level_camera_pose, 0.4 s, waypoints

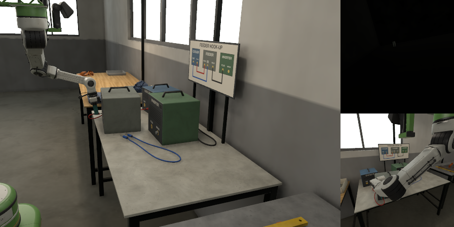R -527 588 1887, 15 99 5, 28 0 -96, 14. Base. Camera 655, 1 29 96, 100 -3 0
R368647722515599505528500404014 B500500500

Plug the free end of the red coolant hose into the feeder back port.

R369647722521598507528501404000
